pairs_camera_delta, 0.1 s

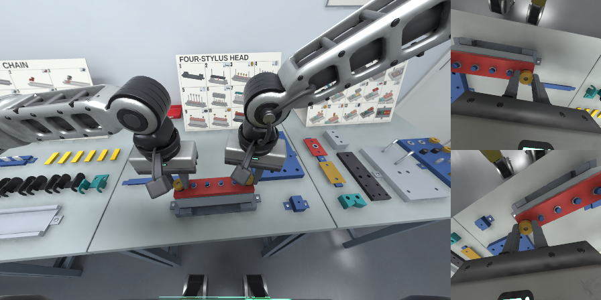R 57 69 371, 0 67 74, -98 -14 12, 25. L -113 79 360, 0 67 74, -100 1 -2, 25. Base. Head 0 48. Camera 1310, 0 -67 -74

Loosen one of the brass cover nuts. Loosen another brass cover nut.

R: position x=+0 y=+0 z=+0 rotation rx=+0.0 ry=-18.4 rz=-20.4 grip=-25 | L: position x=+0 y=+0 z=+0 rotation rx=+0.0 ry=-18.4 rz=-20.4 grip=-25 | base forward=+0 left=+0 turn_left=+0.0 | head pan=+0.1 tilt=-0.1
